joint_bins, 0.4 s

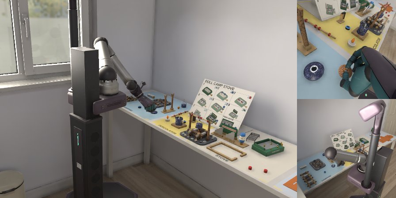R joints -58 65 -46 128 1 -1 122, 428 -33 37, 31 4 -95, 12 -99 0, 2, tips 18 34 106, 18 58 108, 7 44 67, -10 41 60, -21 40 55. Torso joints 712. Base. Camera -1004 -1307 746, 71 64 -31, 68 -73 4

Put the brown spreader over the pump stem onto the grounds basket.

176 114 120 122 123 138 113 0 128 128 128 128 128 128 128 128 128 128 128 128 128 128 128 128 128 128 128
